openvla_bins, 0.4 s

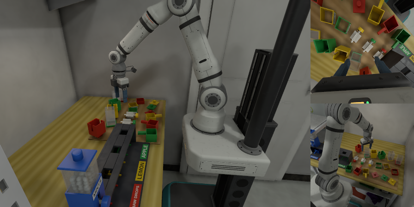R -189 -32 891, -1 90 44, 65 34 -68, 75. Base. Camera 549, 2 -90 -43

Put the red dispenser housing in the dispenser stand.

78 169 95 128 93 109 174 128 128 128
